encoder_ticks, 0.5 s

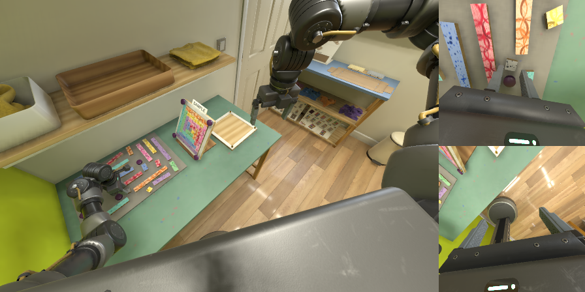R joints 121 41 -108 120 -81 21 167, 457 -279 455, 0 0 -100, 0 -100 0, 110. L joints 22 8 28 71 -52 -95 -50, 510 407 55, 1 0 -100, -96 -29 -1, 35. Torso joints 926. Base. Head -14 53. Camera 122 -17 813, 58 -14 -80, -24 -97 0
3422,2516,819,3414,1126,2288,3947,110,2294,2135,2371,2851,1452,971,1482,35,926,0,0,2048,1893,2656

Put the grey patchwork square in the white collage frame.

3422,2516,819,3414,1126,2288,3947,110,2290,2172,2291,2787,1493,1051,1495,35,926,0,0,2048,1893,2656
